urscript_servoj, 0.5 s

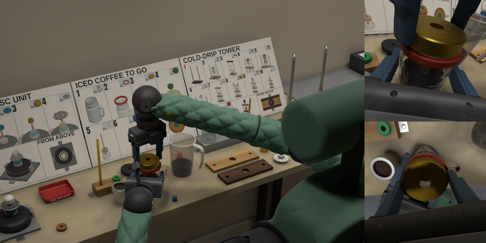R joints 69 18 -63 86 -112 107 54, 849 18 934, 0 0 -100, 11 -99 0, 72. L joints 24 20 -31 109 -154 38 5, 850 17 875, 80 -57 -19, -58 -81 0, 75. Torso joints 633. Base. Camera -573 736 1979, 75 -44 -50, -51 -86 1
servoj([1.2098, 0.3205, -1.1009, 1.5053, -1.9595, 1.8680, 0.9361]) # right
rq_move(89) # right
servoj([0.4142, 0.3497, -0.5351, 1.8973, -2.6856, 0.6571, 0.0938]) # left
rq_move(80) # left
set_torso([0.633])
set_base([0.000, 0.000, 0.0000])

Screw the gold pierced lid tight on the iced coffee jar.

servoj([1.1315, 0.2761, -0.9788, 1.5082, -2.0795, 1.9530, 1.9586]) # right
rq_move(112) # right
servoj([0.4120, 0.3493, -0.5334, 1.9017, -2.6901, 0.6600, 0.0949]) # left
rq_move(103) # left
set_base([0.000, 0.000, -0.0003])
